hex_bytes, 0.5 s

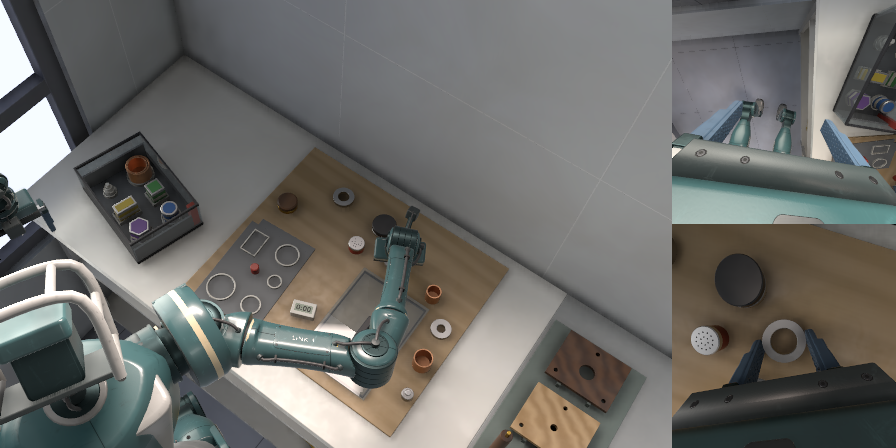R 185 1560 826, 4 95 32, 99 0 -11, 58. L -600 1358 751, 0 100 0, 81 0 58, 110. Base. Camera 2386, 2 86 51, 100 -3 0

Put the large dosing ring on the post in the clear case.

92266C57883A7D4714825800800800800800800000800800800
